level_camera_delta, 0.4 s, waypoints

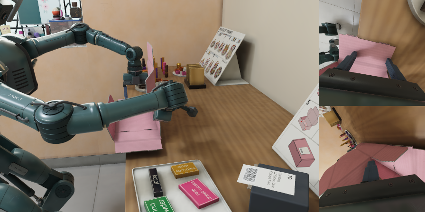R -19 351 884, -25 49 84, -15 83 -53, 0. L -116 444 1238, 1 100 -8, 99 0 13, 85. Base. Camera 1259, -1 36 93, 100 3 0

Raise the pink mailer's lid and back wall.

R450521495484495493500 L499516499499500501501 B500501500
